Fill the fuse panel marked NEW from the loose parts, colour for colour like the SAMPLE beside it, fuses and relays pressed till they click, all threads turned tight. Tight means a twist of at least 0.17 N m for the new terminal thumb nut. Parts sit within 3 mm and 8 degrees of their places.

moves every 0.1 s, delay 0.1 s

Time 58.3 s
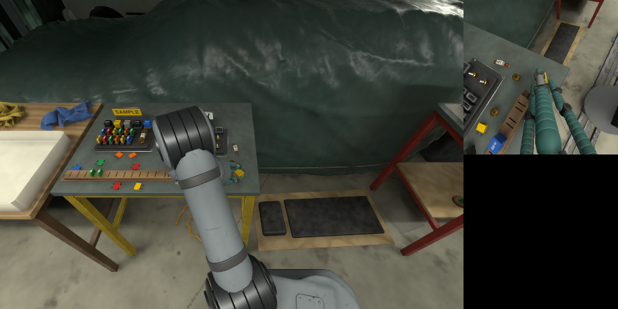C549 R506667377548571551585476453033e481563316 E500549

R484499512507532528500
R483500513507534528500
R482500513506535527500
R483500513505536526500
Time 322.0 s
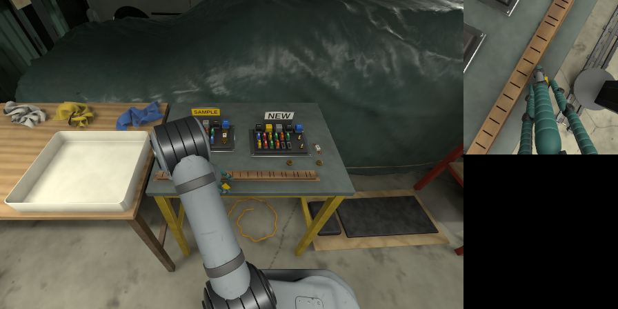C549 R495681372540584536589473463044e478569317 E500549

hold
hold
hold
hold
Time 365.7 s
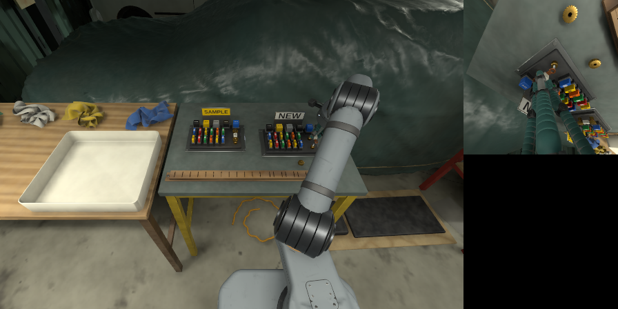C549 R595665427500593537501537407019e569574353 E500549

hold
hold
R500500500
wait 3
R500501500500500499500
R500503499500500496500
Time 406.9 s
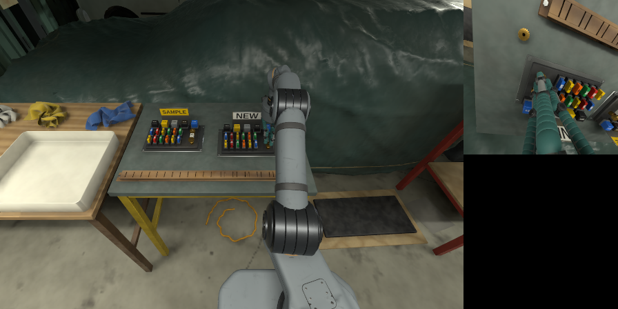C549 R543670421500600499462499408014e537584364 E500549

R500500500500440501500
R500500500500440501500
R500500500500440501500
R500500500500440502500
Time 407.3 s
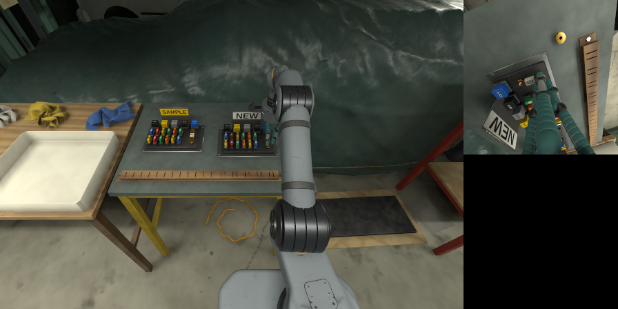C549 R543670421501600500548499412014e539581364 E500549

R500500500499440501500
R501500500500440501500
R500500500500440501500
R501500500500440501500
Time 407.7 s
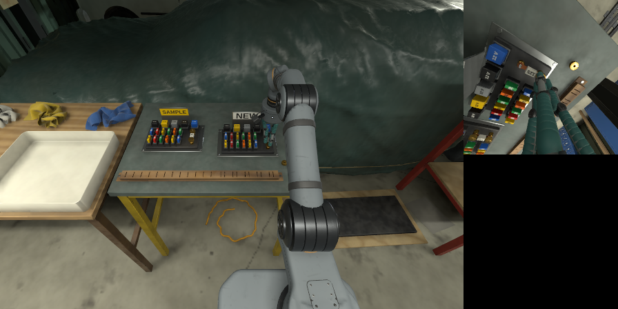C549 R543670421500600500599500483014e541581364 E500549

R500500500500440501500
R500500500499440501500
R500500500499440501500
R500500500500440501500
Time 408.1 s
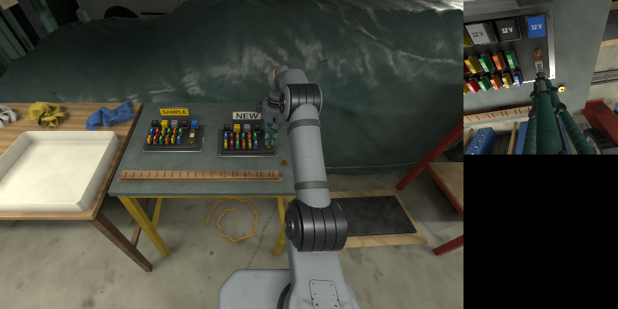C549 R543670421500600500575500566014e543581365 E500549

R500501500500440501500
R500500500500440501500
R500501500500444501500
R500506500500465500500
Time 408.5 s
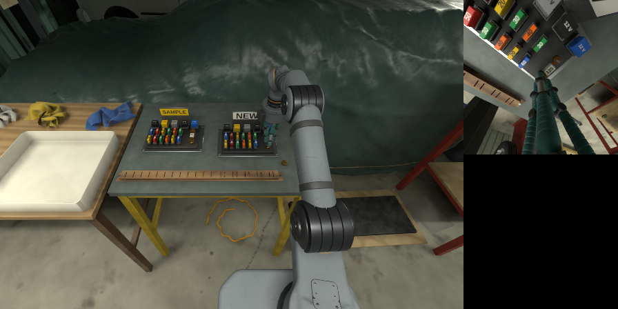C549 R543670421500600500495500600014e545582364 E500549

R500510500500491500500
R500508500500523500500
R500507500499548500500
R500507500499559499500
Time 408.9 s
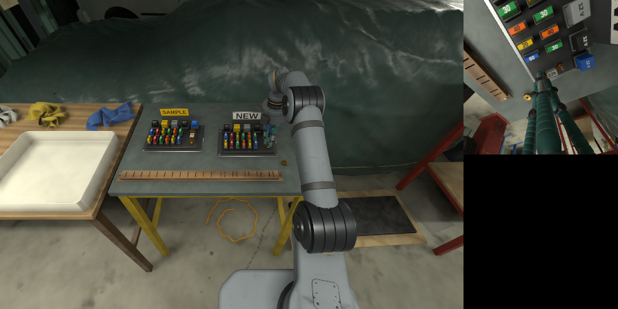C549 R543671422500600501478499597014e545582365 E500549

R500507500499561499500
R500507500499562499500
R500507500499562500500
R501507500499562500500
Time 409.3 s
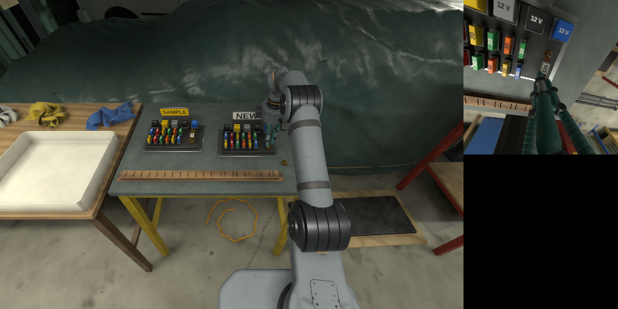C549 R543671422500600500560500580014e544582365 E500549

R501507499499561499500
R501507499499562499500
R501507499499562499500
R502507498499562500500
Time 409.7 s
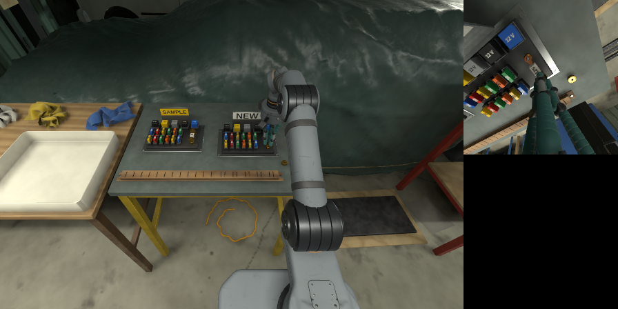C549 R543671422500600500600500503013e542581365 E500549

R502507498499562500500
R502507498499562499500
R501507498499562499500
R500507498499563500500
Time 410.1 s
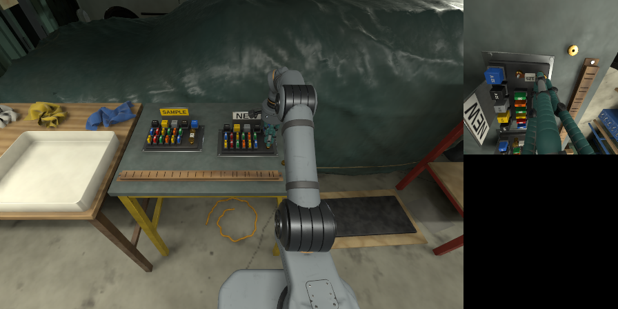C549 R543671422500600501565501424014e540582365 E500549

R501508498499562500500e494508501
R500508499498562500500e493512500
R499508499498562499500
R500508499498562499500
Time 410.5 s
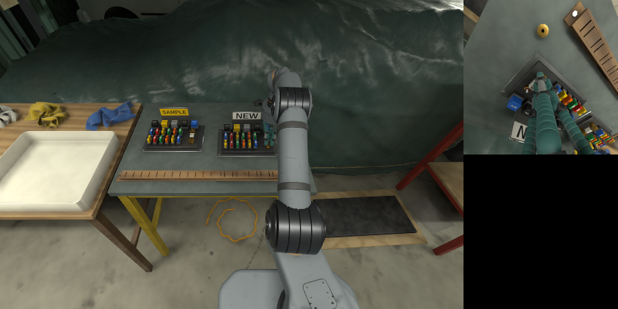C549 R543671422500600501480501402014e538583365 E500549

R500508498499562500500
R501508497499562500500
R500508497498557500500
R499508498498537500500
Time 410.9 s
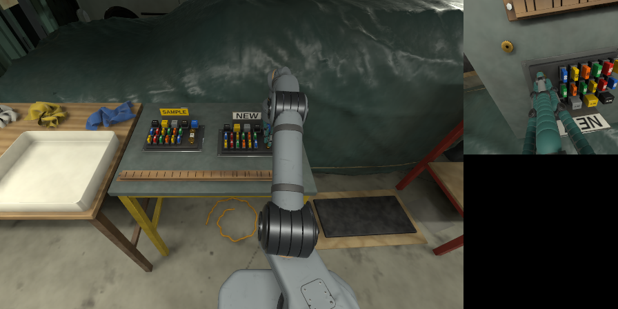C549 R543671422500600501411500454014e536586364 E500549

R499508498499515500500
hold
hold
R500499498498501500500
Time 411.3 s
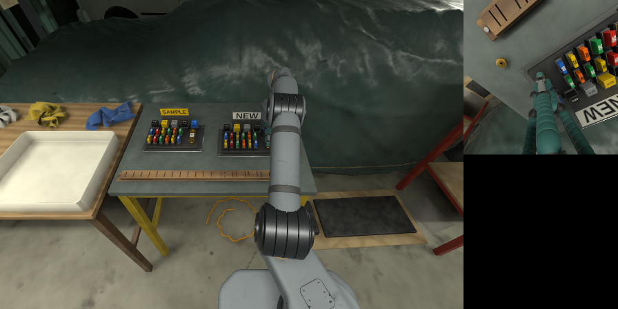C549 R543671422500600501401500484013e535587364 E500549

R500492498498499500517
R500491500499490500500
R500495499500480500500
R500499499500471501500
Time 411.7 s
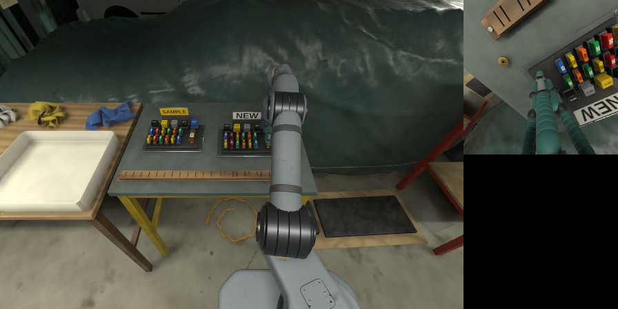C549 R543669421500600500402500478021e536586364 E500549

R499501500500467501500
R501505501500476500500
R500509500500489500500
R500510500
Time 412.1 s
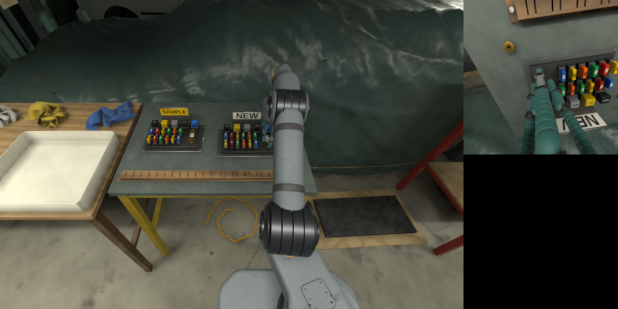C549 R543669421500600500419500441031e536584364 E500549

R500509500
hold
R500502500
hold
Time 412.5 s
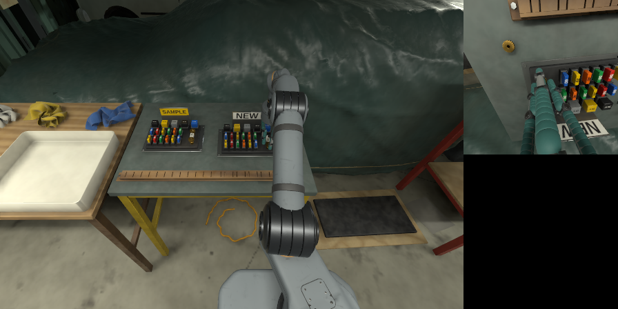C549 R543673421500600500420500439030e536586364 E500549

R499500500500500500487
R500500500
hold
hold
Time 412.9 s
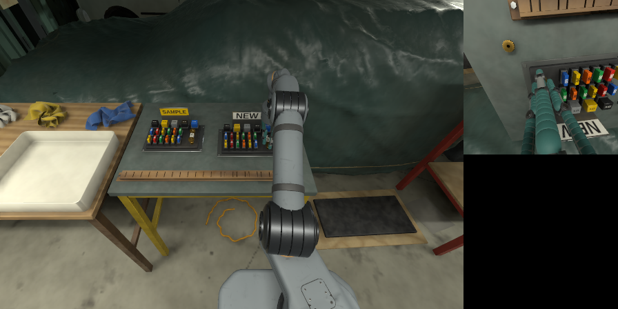C549 R543673421500600500420500439025e536586364 E500549

hold
hold
R500500499499500500490
hold
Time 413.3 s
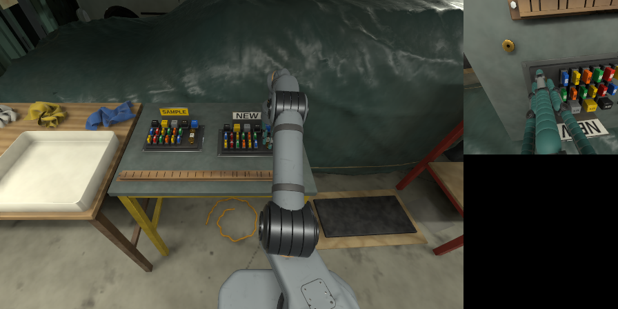C549 R543673421500600500421500439024e536586364 E500549

hold
hold
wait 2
R500500499500503500500
R500500499500506500500
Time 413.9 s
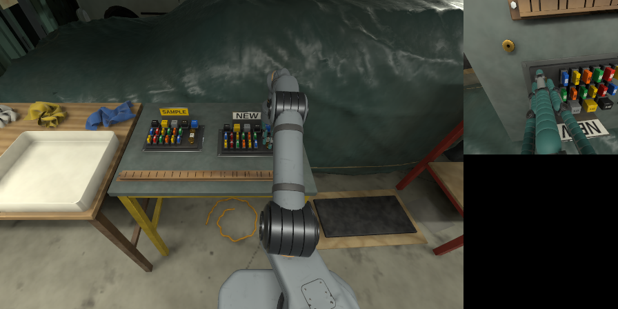C549 R543673421500600499421500439024e536586364 E500549

R500500499500508500500
R500500499500508500500
R500500499500508500500
R500500499499507500500
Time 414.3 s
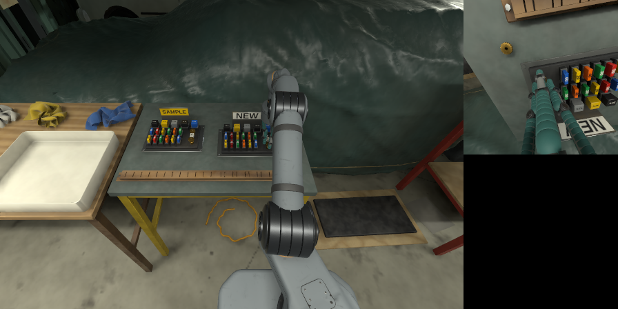C549 R543673421500600500416500446023e536586364 E500549

R500500499499505500500
hold
hold
R500500499500504500500
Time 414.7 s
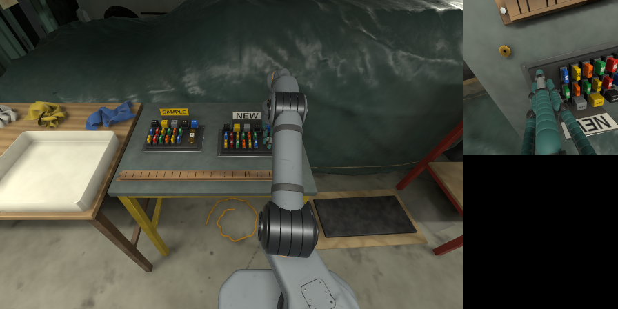C549 R543673421500600500412500452023e536586364 E500549

R500500499500506500500
R500500499500506500500
R500500499499506500500
hold
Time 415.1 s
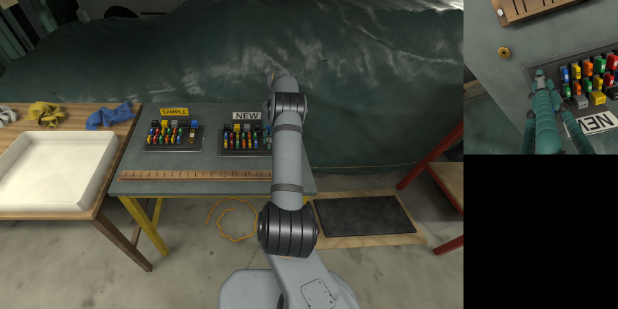C549 R543673421500600500410500456023e536586364 E500549

hold
R500500499500501500510
R500500499500501500507
hold
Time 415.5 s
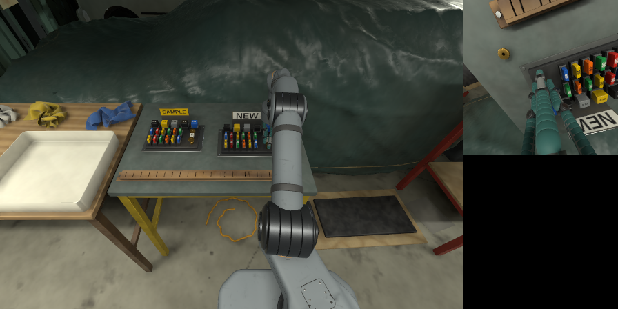C549 R543673421500600500409500459024e536587364 E500549

R500500500
hold
R500500500500494500500
R500500500500487500500
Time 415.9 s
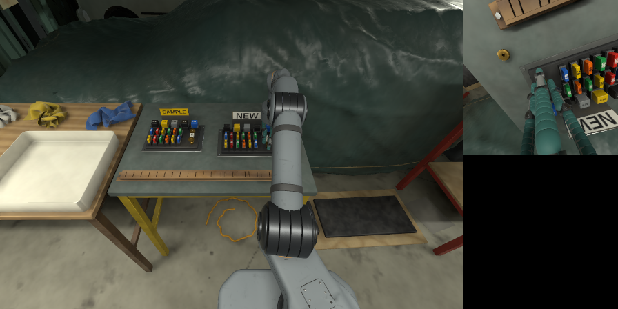C549 R543673421500600499409500459030e536587364 E500549

R500500500500484500500
R500500500500486501500
R500500500500491501500
hold
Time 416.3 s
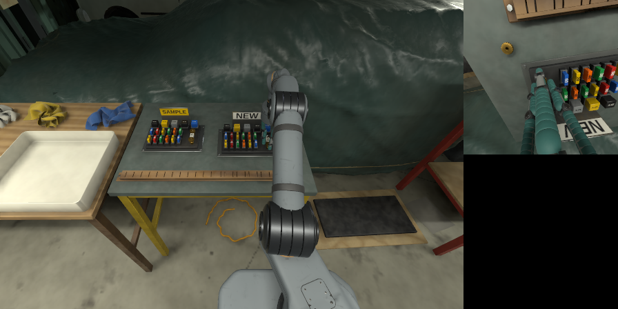C549 R543673421500600499419500442030e536586364 E500549

R500500500
R500500500500500500487
hold
hold
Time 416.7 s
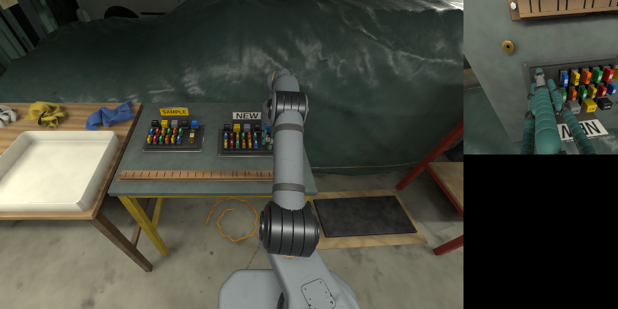C549 R543673421500600499421499439030e537586364 E500549

hold
hold
hold
hold
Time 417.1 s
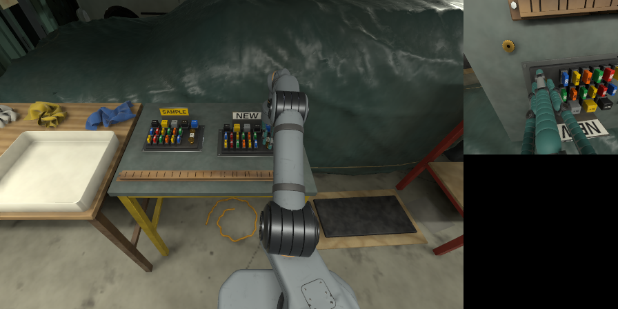C549 R543673421500600500421500439024e537586364 E500549

R499500500500500500490
hold
hold
hold
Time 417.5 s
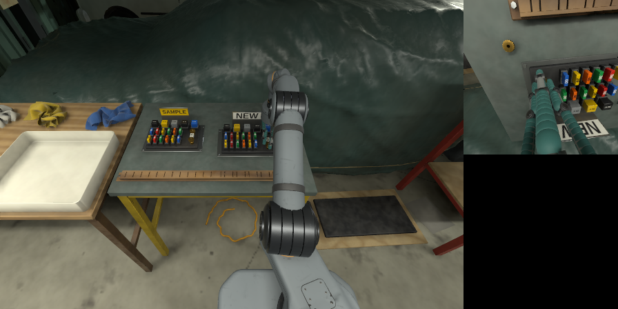C549 R543673421500600500421500439024e536586364 E500549

hold
R500500499500504500500
R500500499500507500500
R499500499499508500500
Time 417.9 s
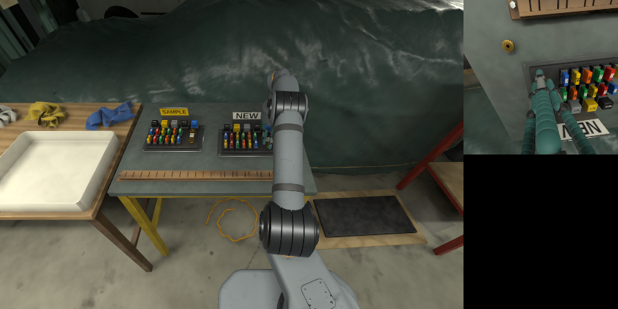C549 R543673421500600500419500441023e536586364 E500549

R499500499499508500500
R499500499500508500500
R500500499500508500500
R500500499500506500500
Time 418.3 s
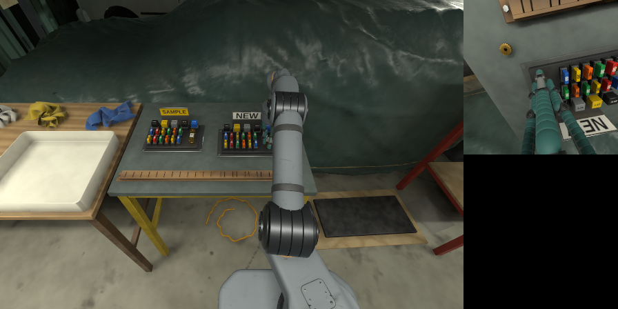C549 R543673421500600500414500449023e536586364 E500549

hold
hold
R500500499499503500500
R500500499499505500500
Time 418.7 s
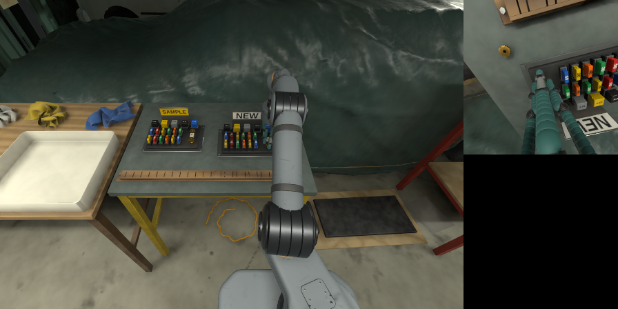C549 R543673421500600500412500452023e536586364 E500549

R500500499500506500500
R500500499500506500500
hold
hold
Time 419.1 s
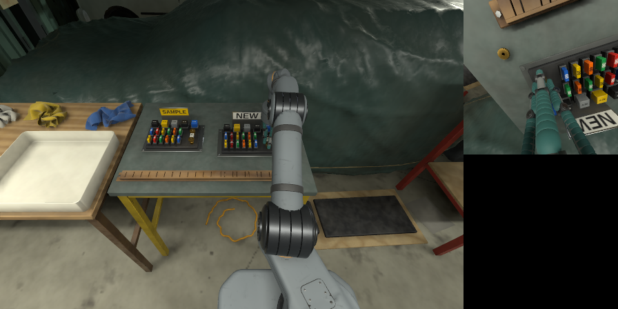C549 R543673421500600500409500459023e536586364 E500549

R500500499500503500500
R500500499500505500500
R500500499499505500500
R500500499499505500500
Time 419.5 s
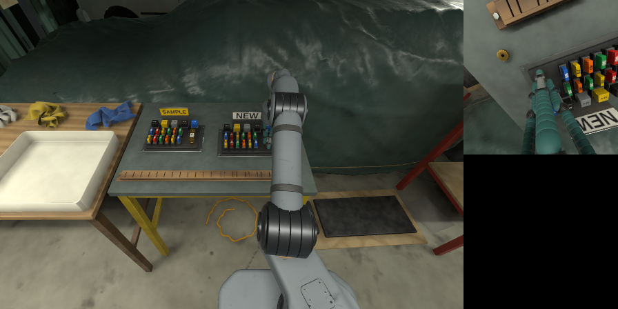C549 R543673421500600500407500462023e536586364 E500549

hold
hold
R500500499500502500510
R500500499500502500507
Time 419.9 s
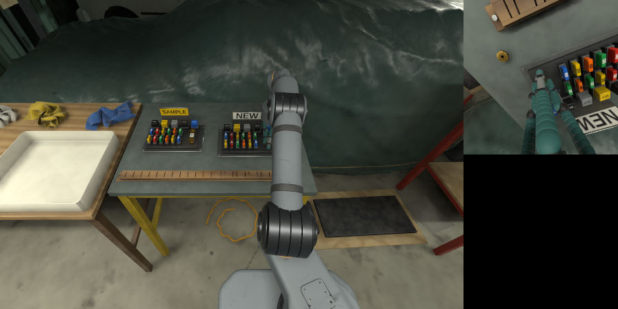C549 R543673421500600500407500464023e536587364 E500549

hold
R499500500
R500500500500499500500
R500500500500492500500
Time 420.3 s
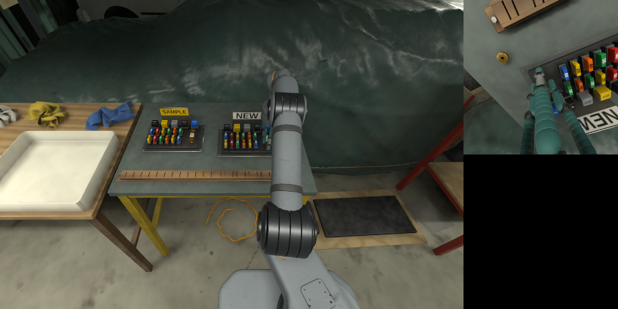C549 R543673421500600500406500466033e536587364 E500549

R500499500500484500500
R500499501500480500500
R501500501500481500500
R500501500500488500500
